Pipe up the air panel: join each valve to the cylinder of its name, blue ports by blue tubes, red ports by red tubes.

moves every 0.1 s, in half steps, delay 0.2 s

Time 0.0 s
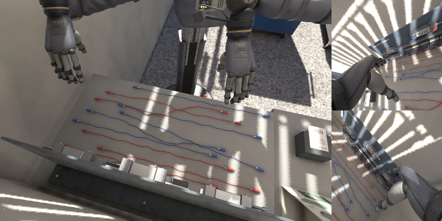C561 R434607348500600500510500400096t515488623i521606624m504606625r487607622l472604602e405611426 L542614336500600500490500600096t515512623i521394624m504394625r487393622l472396602e619577371

hold
R500494500 L500494500
R500480500e500480500 L500480500e500482500
R500466500e500468500 L500468500e500466500
R501464502e501464502 L501464502e502462499
R503476501e501476502 L503474501e502474499
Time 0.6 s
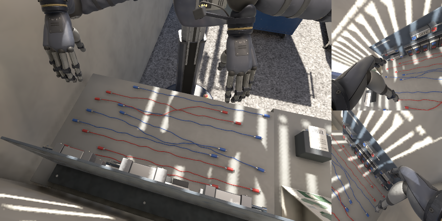C561 R434602348500600500510500400096t515488623i521606624m504606625r487607622l472604602e405606426 L542610336500600500490500600096t515512623i521394624m504394625r487393622l472396602e619573371

hold
R500498500 L500500500
hold
hold
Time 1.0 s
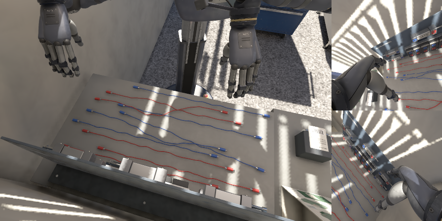C561 R434599349500600500510500400096t515488623i521606624m504606625r487607622l472604602e405603426 L542606336500600500490500600096t515512623i521394624m504394625r487393622l472396602e619570371

hold
hold
Li499500500m500510500r500504501
Li497500500m500534493r500524499l501512505
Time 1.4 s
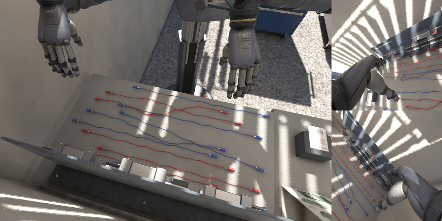C561 R434599349500600500510500400096t515488623i521606624m504606625r487607622l472604602e405603426 L542606336500600500490500600096t515512623i521394624m504394625r487393622l472396602e619570371

Li495500500m501554471r501558481l504543504
Li495500500m502548457r502559455l507562480
Lm502525463r502536451l505549456
Lr501510469l503520458
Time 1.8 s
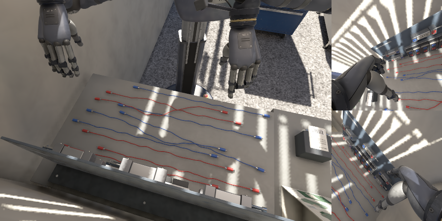C561 R434599348500600500510500400096t515488623i521606624m504606625r487607622l472604602e405603426 L542606336500600500490500600079t515512623i517395624m505442607r488439612l474427609e619570371

Lm500502493l501502479
Lm500501494
Lm500500496r501500498l501500498
Lr501500498
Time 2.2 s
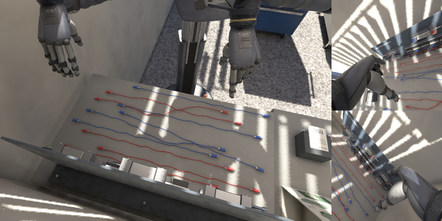C561 R434599349500600500510500400096t515488623i521606624m504606625r487607622l472604602e405603426 L542606336500600500490500600072t515512623i515395624m506456578r490461571l479462563e619570371

Lr500500498l500500498
L500502500500502500500r500500498
L498506501500504500500l500500499
L494510500498508501500l500499499e501518497
L489514499498512501500r500499499e503536495
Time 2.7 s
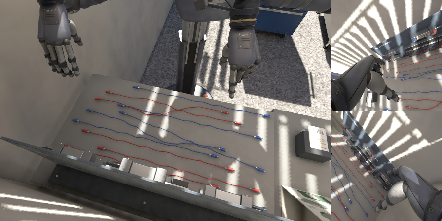C561 R434599349500600500510500400096t515488623i521606624m504606625r487607622l472604602e405603426 L542607336500600500492500600072t515512623i515395624m506456575r490461568l479462561e619570371

L487518500499516503500e498546494
L485520498497518503500e499546496
L483524499495520504500e501554497
L483526499494524502500e502570499
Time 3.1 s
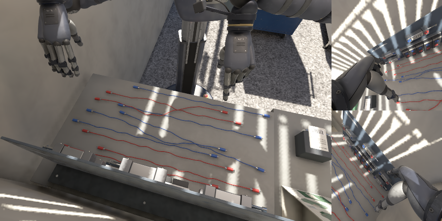C561 R434599349500600500510500400096t515488623i521606624m504606625r487607622l472604602e405603426 L539610336499600499501501600072t515512623i515395624m506456575r490460567l479461560e619576370

L483528499492524502500e499576503
L485530498490524503500e502580508
L488530495489524504500e502588514
L494534494487522504500e500598521
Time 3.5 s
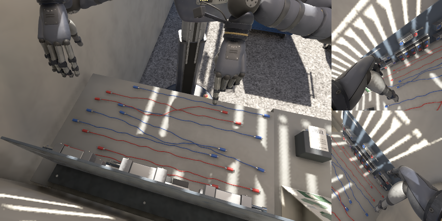C561 R434599348500600500510500400096t515488623i521606624m504606625r487607622l472604602e405603426 L535616335497600494518506598072t515512623i515395624m506456575r490460567l479461560e619590370

L498532494484520503500e498600528
L506532492484516501500e496598535
L514534491483514499500e497602545
L524538490480510498500e496602554
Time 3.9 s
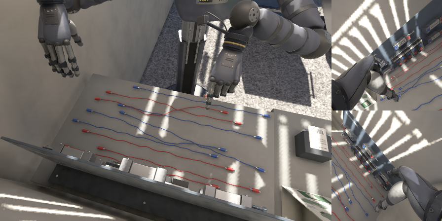C561 R434599348500600500510500400096t515488623i521606624m504606625r487607622l472604602e405603426 L534623333493599485533516593072t515512623i515395624m506456575r490460567l479461560e619610374

L534542489479506494500e496598562
L547544489481502491500e495592571
L558546490481498487500e493588578
L568552495484494482500e490582583
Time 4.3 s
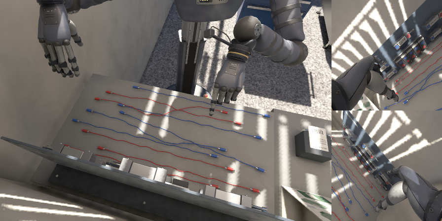C561 R434599349500600500510500400096t515488623i521606624m504606625r487607622l472604602e405603426 L540631330494596472540528587072t515512623i515395624m506456575r490460567l479461560e618632385

L574554502486492477500e490572587
L582556508488490474500e491564591
L588558514491488471500e491556593
L593558521494486468500e491548593
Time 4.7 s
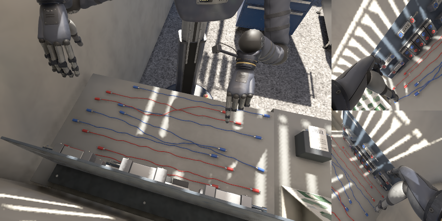C561 R434599348500600500510500400096t515488623i521606624m504606625r487607622l472604602e405603426 L558643330511591460541532586072t515512623i515395624m506456575r490460567l479461560e616653408

L593554528496486466500e491538591
L592552534499488465500e490532589
L590548539503488463500e491524585
L582542541506488465500e491516578
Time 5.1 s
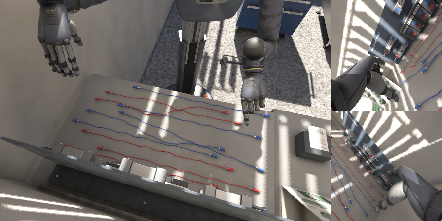C561 R434599349500600500510500400096t515488623i521606624m504606625r487607622l472604602e405603426 L580655335537584460539525589072t515512623i515395624m506456575r490460567l479461560e615662428

L576536543506490467500e491512572
L570530543507492470500e493508565
L561524540508492472500e495506556
L551520534507494477500e494502546
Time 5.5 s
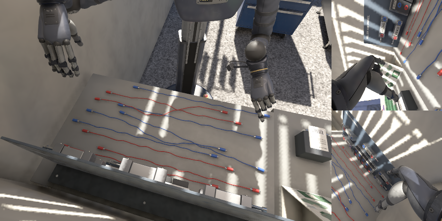C561 R434599349500600500510500400096t515488623i521606624m504606625r487607622l472604602e405603426 L597663345559574467537511592072t515512623i515395624m506456575r490460567l479461560e613664444

L539516530507496481500e495502537
L530510522506496486500e496500528
L519506515503498491500e497500518
L509502508
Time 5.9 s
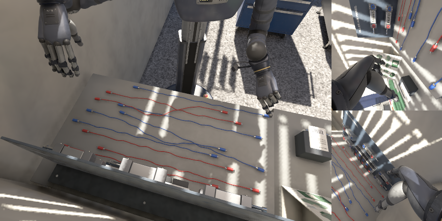C561 R434599349500600500510500400096t515488623i521606624m504606625r487607622l472604602e405603426 L607666352570566473535501594072t515512623i515395624m506456575r490460567l479461560e612665453

L503500503501500497500
hold
hold
hold
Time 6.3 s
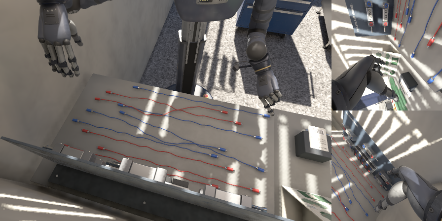C561 R434599349500600500510500400096t515488623i521606624m504606625r487607622l472604602e405603426 L608666353572564474535500594072t515512623i515395624m506456575r490460567l479461560e612665454

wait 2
Ri499500500m500496500
Ri497500500m500476497r500484501l500495502
Ri496500500m501450480r500456492l502471507
Ri495500500m502446456r502439465l506443491
Rm502467457r503454448l507443463
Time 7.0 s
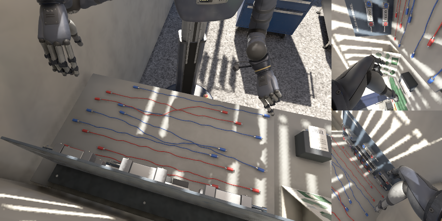C561 R434599349500600500510500400095t515488623i519606624m504589624r487596623l472600604e405603426 L608666353572564474535500594072t515512623i515395624m506456575r490460567l479461560e612665454

Rm501489475l504469455
Rm500498493l501493468
Rm500499495l500500490
Rr500501495l501500495
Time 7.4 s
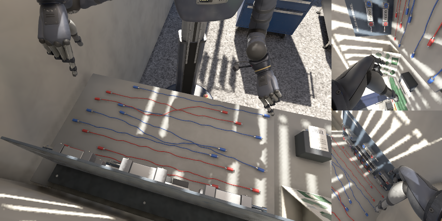C561 R434599349500600500510500400072t515488623i515605624m506544579r490540571l478539564e405603426 L608666353572564474535500594072t515512623i515395624m506456575r490460567l479461560e612665454

hold
Rr500500498l500500498
R499504498
R498514494499500503500
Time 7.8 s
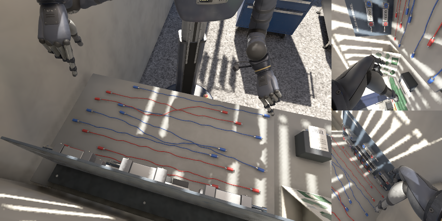C561 R434599349500600500510500400072t515488623i515605624m506544574r490540566l479539559e405603426 L608666353572564474535500594072t515512623i515395624m506456575r490460567l479461560e612665454

R495530491500500506500r500500499
R493550485500498513500l500501500e509532501
R492568482499498517500e515546500
R495582478500496521500e519556500
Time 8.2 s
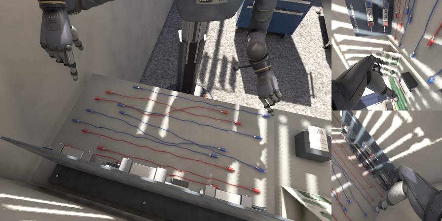C561 R433604347497600500510500401072t515488623i515605624m506544574r490540566l479538560e405605427 L608666353572564474535500594072t515512623i515395624m506456575r490460567l479461560e612665454

R500594479499494523500e526564502
R508600479498490528500e531572505
R517604482497486530500e537574509
R529600487496484533500e543576512 L500500500
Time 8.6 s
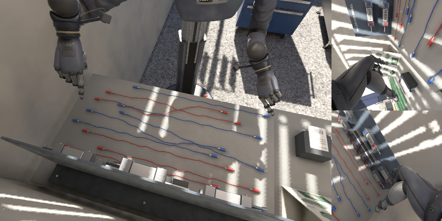C561 R432622342481598499514502401072t515488623i515605624m506544574r490540566l478539560e409617427 L608666353572564474535500594072t515512623i515395624m506456575r490460567l479461560e612665454

R541594489494480533500e550578514
R554582491492478534500e555576514
R561568495489478533500e557570516
R568552497487478531500e560564517
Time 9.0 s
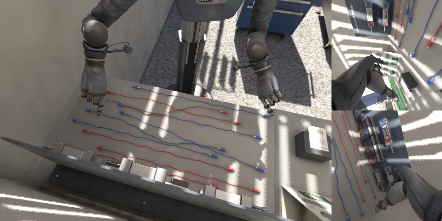C561 R439645339456589490528503404072t515488623i515605624m506544574r490540566l478539560e421637429 L608666353572564474535500594072t515512623i515395624m506456575r490460567l479461560e612665454

R571538501486478529500e562558516
R571522501488478527500e558552517
R566510502486482523500e555542514
R558502503487486519500e548534514
